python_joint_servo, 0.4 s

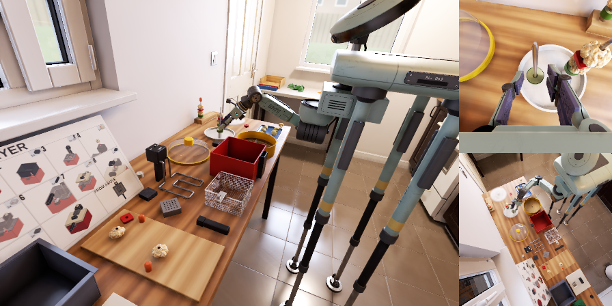R joints 91 70 -70 132 71 -83 -156, 682 -152 83, 62 11 -77, 17 -98 0, 43. Torso joints 619. Base. Camera 248 925 546, 29 -83 -48, -93 -37 7
arm.servo_j([1.584, 1.220, -1.218, 2.307, 1.231, -1.441, -2.723])
arm.gripper.move(0.043)
torso.move(0.619)
base.move(0.000, 0.000, 0.000)

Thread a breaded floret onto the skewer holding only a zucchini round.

arm.servo_j([1.630, 1.302, -1.025, 2.386, 1.444, -1.541, -2.667])
arm.gripper.move(0.054)
